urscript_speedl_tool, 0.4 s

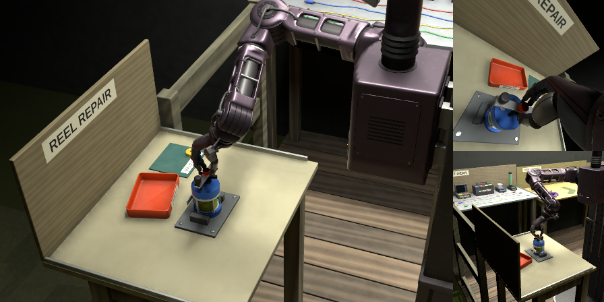R -100 944 1217, 1 100 -1, -71 1 70, 23, tips 13 22 105, 20 58 105, 5 57 105, -8 34 54, -18 33 48. Base. Camera 1075, -3 59 81, 100 6 0

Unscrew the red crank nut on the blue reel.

speedl(in_tool([0.001, -0.002, -0.001, -0.02, 0.00, 1.47]), a=5)
rq_move(221)
set_thumb([0.000, 0.016, 0.001])
set_index([0.000, -0.014, 0.000])
set_middle([0.000, -0.018, 0.000])
set_ring([0.000, -0.001, 0.003])
set_little([0.002, -0.002, 0.004])
set_base([0.000, 0.000, 0.000])
